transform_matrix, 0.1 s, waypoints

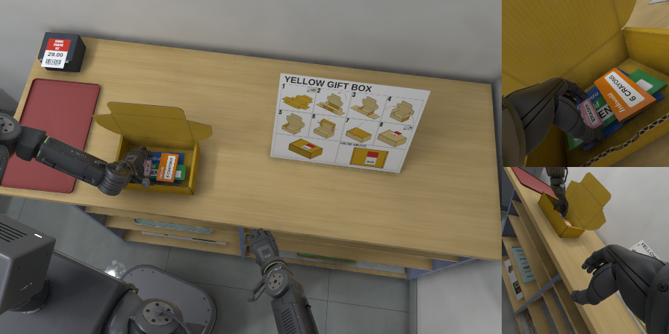R 343 -309 138, 15 15 -98, 69 69 21, 44, tips 12 11 104, 17 67 106, 3 68 106, -11 68 102, -24 69 91. L 461 115 34, 8 -12 -99, -95 -31 -4, 69, tips 12 2 104, 18 -79 106, 4 -80 105, -10 -80 102, -23 -80 90. Base. Camera 147 -372 1303, 33 14 -93, 40 -92 0
right matrix: -0.710 0.689 0.145 0.343 0.704 0.695 0.149 -0.309 0.002 0.208 -0.978 0.138; gripper: 0.044; thumb: 0.012 0.011 0.104; index: 0.017 0.067 0.106; middle: 0.003 0.068 0.106; ring: -0.011 0.068 0.102; little: -0.024 0.069 0.091
left matrix: 0.299 -0.951 0.077 0.461 -0.944 -0.307 -0.118 0.115 0.136 -0.038 -0.990 0.034; gripper: 0.069; thumb: 0.012 0.002 0.104; index: 0.018 -0.079 0.106; middle: 0.004 -0.080 0.105; ring: -0.010 -0.080 0.102; little: -0.023 -0.080 0.090
base: 0.000 0.000 0.000

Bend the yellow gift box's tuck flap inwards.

right matrix: -0.712 0.688 0.145 0.343 0.703 0.697 0.142 -0.308 -0.003 0.203 -0.979 0.138; thumb: 0.012 0.012 0.104; index: 0.017 0.068 0.106; ring: -0.011 0.067 0.102
left matrix: 0.299 -0.951 0.077 0.461 -0.944 -0.307 -0.118 0.115 0.136 -0.037 -0.990 0.064
